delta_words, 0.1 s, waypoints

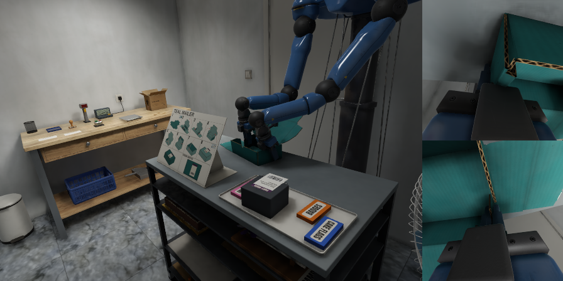R 170 463 1261, 12 99 7, -51 0 86, 7. L 262 476 1063, 38 91 19, -46 0 89, 14. Base. Camera 500, -3 33 94, 100 9 0

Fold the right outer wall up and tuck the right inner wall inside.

R down 2 tipright 1 close 6 L right 3 down 12 away 2 tipaway 2 ccw 1 tipright 3 close 4 B500500499
